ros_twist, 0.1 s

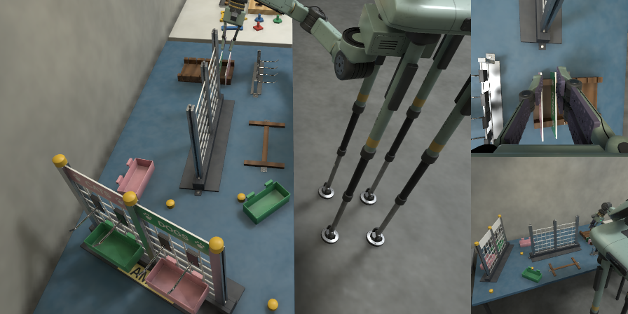R 717 -176 207, 22 34 -91, 97 -1 23, 20. Base. Camera 531 1083 931, 8 -66 -75, -99 -12 0

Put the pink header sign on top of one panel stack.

twist: {linear: {x: 0.033, y: -0.119, z: -0.184}, angular: {x: 0.30, y: 0.41, z: 0.07}}
gripper: {position: 0.020}
cmd_vel: {linear: {x: 0.000, y: 0.000}, angular: {z: 0.00}}
